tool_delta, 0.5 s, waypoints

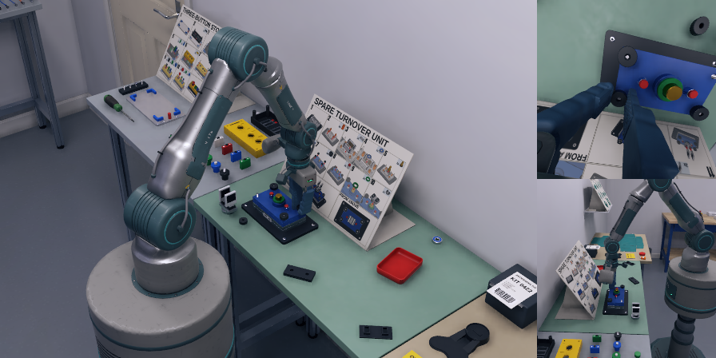R 55 1292 1671, -1 100 0, -51 0 86, 22. Base. Camera 2218, -1 58 81, 100 2 0

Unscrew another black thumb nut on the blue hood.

R509493499500500361479 B500500500
